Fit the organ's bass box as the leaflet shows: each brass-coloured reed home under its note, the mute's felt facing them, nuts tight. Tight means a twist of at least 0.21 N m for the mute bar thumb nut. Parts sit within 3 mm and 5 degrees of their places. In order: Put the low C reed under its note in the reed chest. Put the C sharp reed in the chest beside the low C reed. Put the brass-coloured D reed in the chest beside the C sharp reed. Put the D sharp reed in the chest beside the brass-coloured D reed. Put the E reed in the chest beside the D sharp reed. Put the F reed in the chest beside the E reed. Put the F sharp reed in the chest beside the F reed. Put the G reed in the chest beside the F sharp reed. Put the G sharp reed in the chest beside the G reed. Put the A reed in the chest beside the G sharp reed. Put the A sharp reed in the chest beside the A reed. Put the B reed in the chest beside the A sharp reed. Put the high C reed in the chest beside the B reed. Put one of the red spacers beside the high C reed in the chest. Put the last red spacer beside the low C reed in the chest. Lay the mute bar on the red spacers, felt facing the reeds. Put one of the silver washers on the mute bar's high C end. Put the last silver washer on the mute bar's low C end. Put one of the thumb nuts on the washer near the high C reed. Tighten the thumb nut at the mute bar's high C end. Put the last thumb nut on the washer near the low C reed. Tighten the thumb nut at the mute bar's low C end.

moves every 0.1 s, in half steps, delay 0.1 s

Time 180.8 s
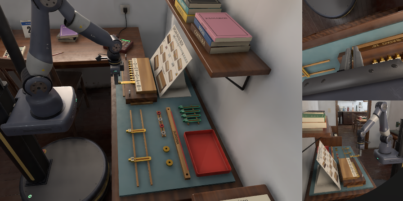C543 R457681477500600500485500599007e408561447

R491548524
R496546511
R498536501
R499520498
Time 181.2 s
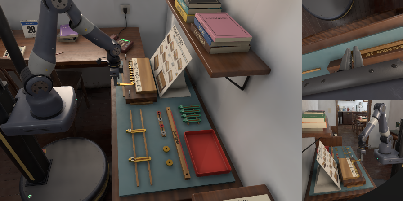C543 R455691481499600500485500599007e414565453

hold
hold
hold
hold
R520498500
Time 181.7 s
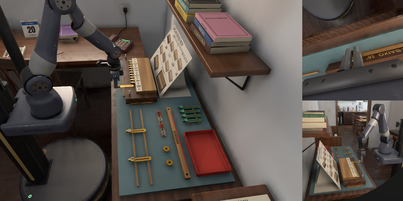C543 R455692481500600500485500599007e415565453

R539500505
R548500505
R551500506499500498500
R553500505
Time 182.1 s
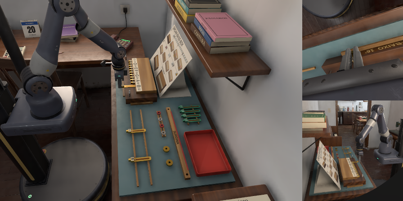C543 R464692483499600500485500599007e420568455

R551500506
R544500505
R537500504
R527500501
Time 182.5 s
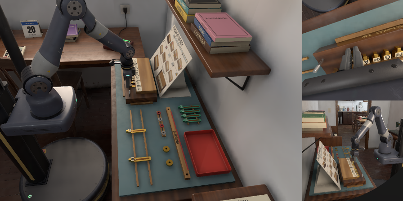C543 R474692484500600500485500599007e426572456

R516500502
R507500501
R504500500
hold
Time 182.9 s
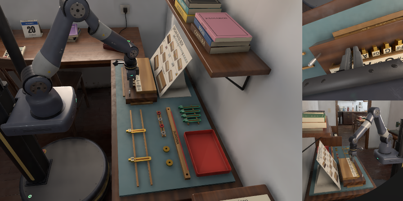C543 R477692484499600500485500599007e427573456

hold
R499498498500500500500
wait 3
R500500500500500500510
hold
